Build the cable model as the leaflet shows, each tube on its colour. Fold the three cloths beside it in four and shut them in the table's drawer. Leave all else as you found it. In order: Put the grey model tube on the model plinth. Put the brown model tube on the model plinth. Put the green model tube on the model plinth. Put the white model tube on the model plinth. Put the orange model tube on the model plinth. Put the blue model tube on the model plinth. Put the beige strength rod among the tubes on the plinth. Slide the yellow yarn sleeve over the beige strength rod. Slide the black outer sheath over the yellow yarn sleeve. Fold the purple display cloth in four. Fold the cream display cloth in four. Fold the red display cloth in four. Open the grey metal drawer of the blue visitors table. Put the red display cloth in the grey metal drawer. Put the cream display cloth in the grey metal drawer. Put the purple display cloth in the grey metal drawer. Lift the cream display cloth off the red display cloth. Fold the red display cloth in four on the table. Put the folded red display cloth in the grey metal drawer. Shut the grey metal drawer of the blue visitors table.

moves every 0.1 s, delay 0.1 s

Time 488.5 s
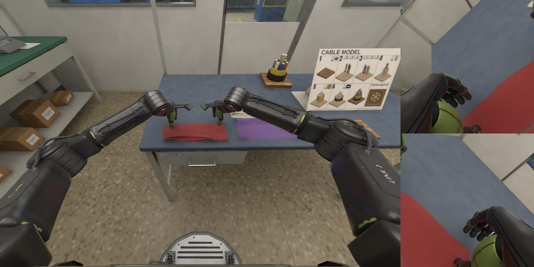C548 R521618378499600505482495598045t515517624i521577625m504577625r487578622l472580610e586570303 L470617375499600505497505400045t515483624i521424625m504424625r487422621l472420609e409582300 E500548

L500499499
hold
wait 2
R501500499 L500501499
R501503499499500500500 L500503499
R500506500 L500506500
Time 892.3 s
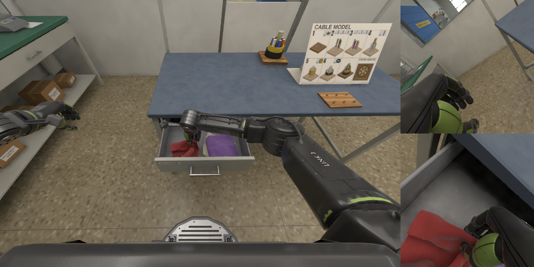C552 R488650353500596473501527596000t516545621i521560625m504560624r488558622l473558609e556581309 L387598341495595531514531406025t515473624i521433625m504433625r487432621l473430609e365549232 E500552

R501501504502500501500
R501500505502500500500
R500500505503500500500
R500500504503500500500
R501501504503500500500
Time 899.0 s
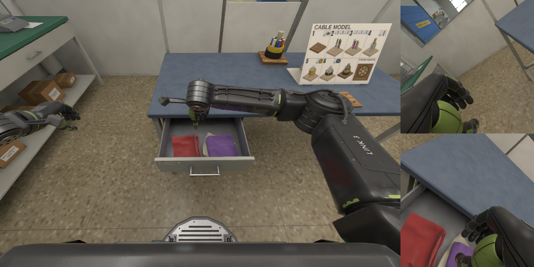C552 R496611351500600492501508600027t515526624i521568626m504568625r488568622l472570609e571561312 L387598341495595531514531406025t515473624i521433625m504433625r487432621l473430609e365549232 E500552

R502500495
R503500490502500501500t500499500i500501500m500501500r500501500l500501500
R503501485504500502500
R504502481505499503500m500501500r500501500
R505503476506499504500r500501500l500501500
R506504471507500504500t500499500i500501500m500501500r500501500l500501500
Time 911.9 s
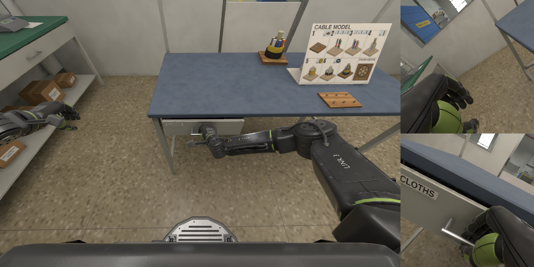C552 R501652367474590536500463593005t515540624i520560625m504559624r488559621l472560610e576579306 L387598341495595531514531406025t515473624i521433625m504433625r487432621l473430609e365549232 E500552

R502497506
R502497506i501499500
R502496505l500499500
R502496505
R502497505
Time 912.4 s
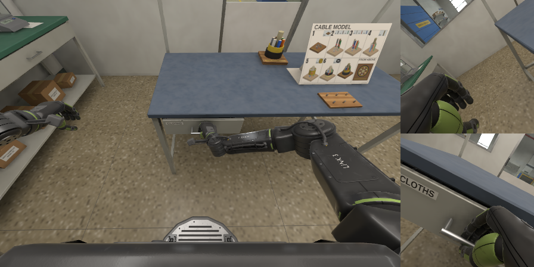C552 R501652368474590536500463593005t514540624i521560625m504559624r488559621l472560609e576580306 L387598341495595531514531406025t515473624i521433625m504433625r487432621l473430609e365549232 E500552

R502497505
R502497505l500498499
R502496505t500510497m500499500
R502497505i500498500
R502497504i500498499
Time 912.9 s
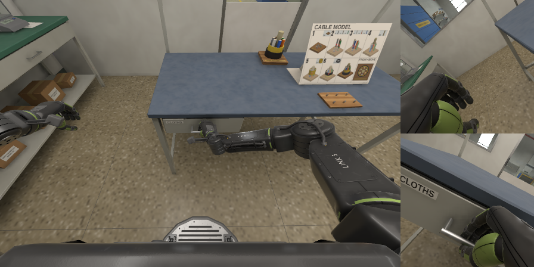C552 R501652371474590536500463593004t514540624i522560625m504558624r488559621l472560609e575580306 L387598341495595531514531406025t515473624i521433625m504433625r487432621l473430609e365549232 E500552

R502497503
R502496504
R502496505e497496502
R502496506t501511496l500499500e497496502
R502497506t502512496i499497499l501500500e497497502
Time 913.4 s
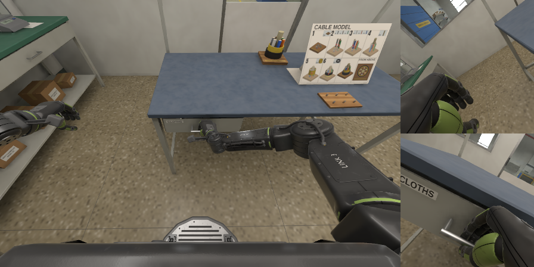C552 R501652372474590536500463593005t514539625i522559624m504558624r488559621l472559609e574579307 L387598341495595531515531406025t515473624i521433625m504433625r487432621l473430609e365549232 E500552

R502497507
R502496507
R501499499500500500500
Rl500501500
hold
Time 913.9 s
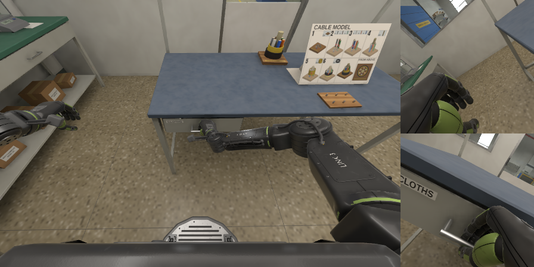C552 R501652372474590535500463593002t515541624i521557624m504557624r488559621l473559609e574579307 L387598341495595531514531406025t515473624i521433625m504433625r487432621l473430609e365549232 E500552

Rt501509497i500498500
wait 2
R501497501t501506498 L501499499
R501497500t500502500i500499500
Rt500499500i500501500m500501500r500501500l500501500
R501497499t500497500i500504500m500504500r500504500l500504500
Rt500496499i500506500m500506500r500506500l500506500
Rt501488499i500511500m500507500r500507500l500508500
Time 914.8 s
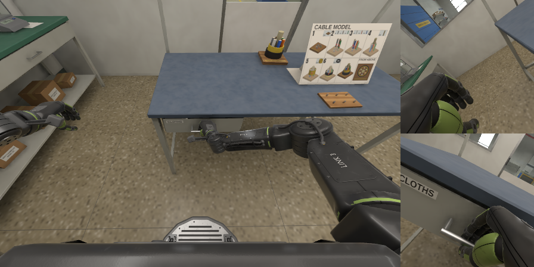C552 R501652372474590535500463593007t514538624i521559624m504560624r488561621l473562609e574579306 L387598341495595531514531406025t515473624i521433625m504433625r487432621l473430609e365549232 E500552

R501496498t501487500i500506501m500506501
R501493498t500491501m500507502
R501489498t500497501m500506502l499501500
R501487496t500501500m500505501
R502484495e505488503
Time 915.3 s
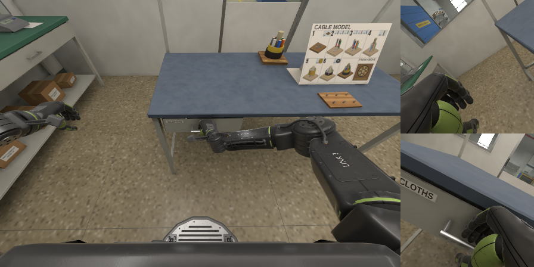C552 R501649371474590536500463593026t515526625i521566625m504568626r488567621l473569609e576577307 L387598341495595531515531406025t515473624i521433625m504433625r487432621l473430609e365549232 E500552

R503482493t500498500i500503500m500502500r499503501l500503500
R506480489500501499500m500501499
R509480484500501498500t500495500i500505500m500503499r500505500l500505500
R511481482501502497500r500504500
R512482482501502496500t500495500i500505500m500504500r500505500l500505500e511487499
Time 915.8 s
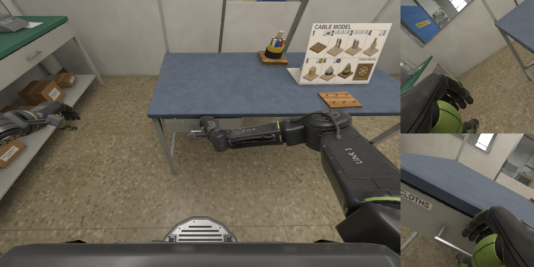C552 R503640366476590536501463593031t515524625i521569625m504570625r487570622l473572609e581572307 L387598341495595531514531406025t515473624i521433625m504433625r487432621l473430609e365549232 E500552

R513483482500502496500r500504500e511486499
R514484483500501497500t500495500i500505500m500504500r500504500l500504500e512487498
R516485485500501497500t500497500i500503500r500503500e513488497
R520485487500501497500t500496500i500504500m500504500r500504500l500504500e515488495
R522486490499501498500i500502500e518488493
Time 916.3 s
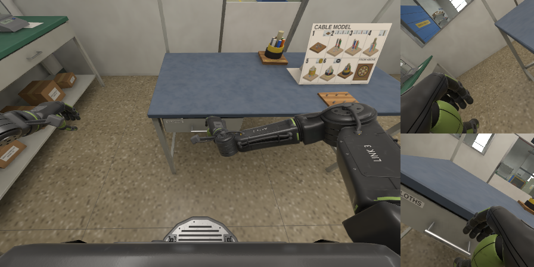C552 R511631357484591538501462592044t515518624i521576625m504576625r487577622l473578609e589564305 L387598341495595531515531406025t515473624i521433625m504433625r487432621l473430609e365549232 E500552

R523487491499501498500t500496500i500503500m500503500r500503500l500504500e518489492
R522487492499501498500l500502500e517488492
R523487491500501498500t500497500i500503500m500503500r500503500l500503500e517487491
R523486492500501497500e520488489
R523487492499501497500t500497500i500503500m500503500r500504500l500502500e520489488
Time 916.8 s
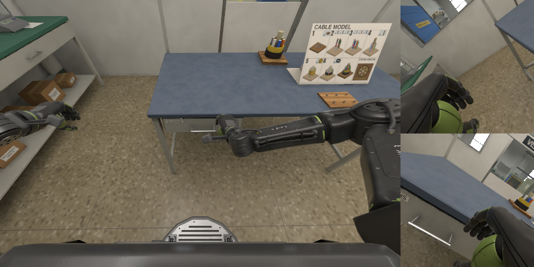C552 R523624352488592537501463593052t515513625i521580625m504580625r487581622l473583609e599558300 L387598341495595531515531406025t515473624i521433625m504433625r487432621l473430609e365549232 E500552

R523487492499501498500l500502500e519489487
R523487491499501498500t501496500i500504500m500504500r500503500e520487486
R523486491500501498500m500503500e517488486
R523487492500501498500t500496500i500504500m500504500r500503500l500501501
R524487492499501497500i500502500
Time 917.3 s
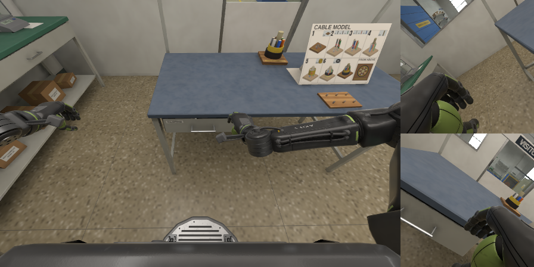C552 R534618348492593536501464593060t515509625i521584625m504584625r487585622l473586609e607553294 L387598341495595531514531406025t515473624i521433625m504433625r487432621l473430609e365549232 E500552

R524487492t500497500i500503500m500503500r500504500l500504500
R523487491499501498500
R523487491500501498500t500497500i500503500m500503500r500503500l500504499
R520488493500501498500
R518490494499501498500t500498500i500502500r500502500l500502499e511492484
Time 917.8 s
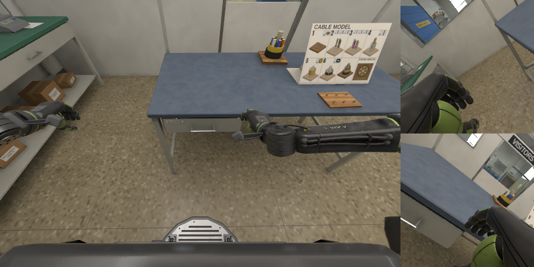C552 R547611343497593536501464593069t515505625i521589625m504589625r487589622l473591609e618548281 L386598341495595531514531406025t515473624i521433625m504433625r487432621l473430609e365549232 E500552

R515492495e509492486
R513493495500500499500t500499500i500501500m500501500
R510494496500500499500t500499500
R507496497
R504498499
